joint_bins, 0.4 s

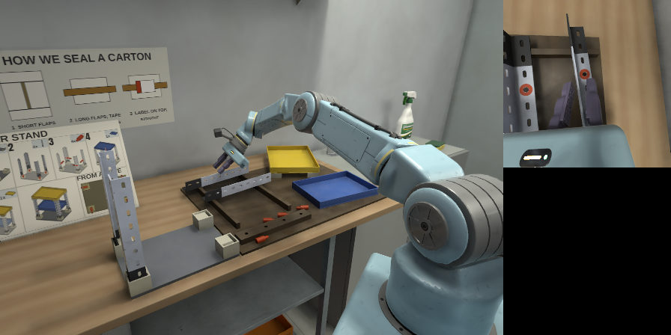R joints 38 75 17 40 12 79 31, 741 -274 82, 44 59 -67, 90 -31 31, 20. Torso joints 580. Base. Camera 90 480 480, 52 -77 -38, -83 -56 -1

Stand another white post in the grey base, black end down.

130 132 131 137 134 115 122 85 128 128 128 128
